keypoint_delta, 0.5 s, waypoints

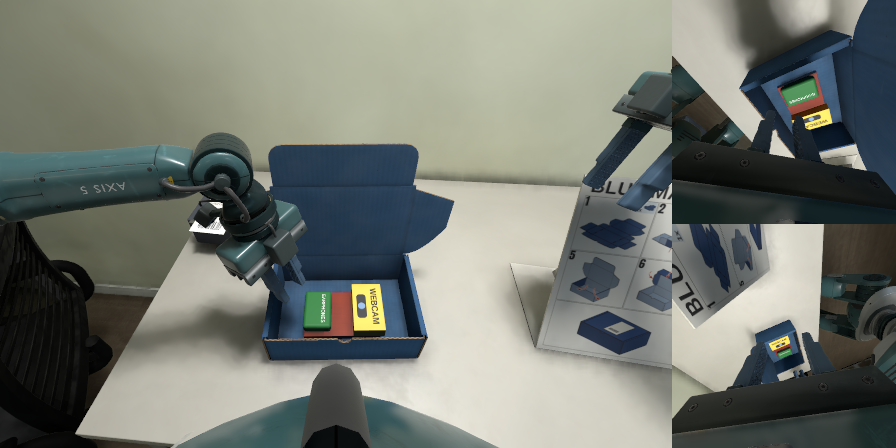R 329 222 291, -32 92 -21, -4 -23 -97, 50. L -71 392 271, 26 96 -8, 59 -9 81, 26. Base. Head 0 44. Camera 533, 0 70 72, 100 0 0

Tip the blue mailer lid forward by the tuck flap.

R493489525477490451391433530 L406464537493498466507500534
